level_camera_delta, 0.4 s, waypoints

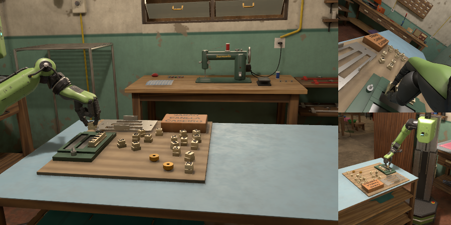R -274 323 1051, 15 99 3, 98 -14 -17, 8, tips 15 29 124, 15 61 125, 6 44 71, -10 41 63. Base. Camera 407, -1 27 96, 100 3 0

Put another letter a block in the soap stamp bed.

R499510500503500500492t500503499i501497500m500500500r500500500 B500500500
